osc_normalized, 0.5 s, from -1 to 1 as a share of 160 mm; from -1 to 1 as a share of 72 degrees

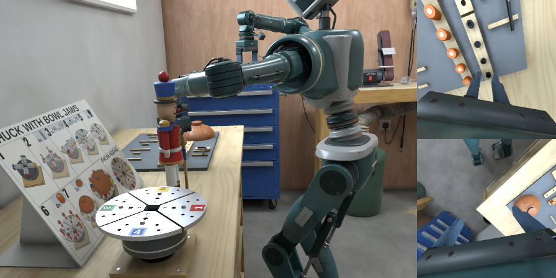R 402 -108 283, 0 0 -100, 0 100 0, 110. L 363 433 58, 0 0 -100, -100 2 0, 25. Base. Camera -414 1261 403, 59 -76 -26, -80 -60 -6

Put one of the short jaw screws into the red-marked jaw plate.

[0.000, 0.000, 0.000, 0.000, 0.000, 0.000, -1.00, -0.028, 0.008, -0.107, 0.000, 0.000, 0.000, 0.55, 0.000, 0.000, 0.000]
